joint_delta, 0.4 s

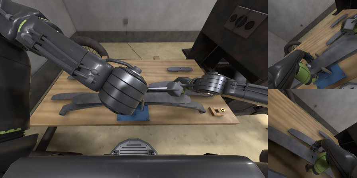R joints 93 74 -100 137 48 -68 72, 409 -252 41, 4 1 -100, 100 1 4, 52, tips 15 12 124, 24 80 125, 6 80 125, -10 40 66, -22 39 59. L joints 117 13 -88 137 82 -98 124, 297 0 154, 3 -1 -100, -100 -2 -3, 35, tips 15 -19 124, 24 -73 125, 6 -66 124, -10 -43 56, -22 -41 51. Torso joints 306. Base. Head 0 52. Camera 96 -2 467, 61 0 -79, 0 -100 0

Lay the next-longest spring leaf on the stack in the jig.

R487499496499481507508487t500506500i500492500m500492500r500500499l500500500 L494500492503491502503534t500513500i500486500m500473500r500502506l500502506 B500500500
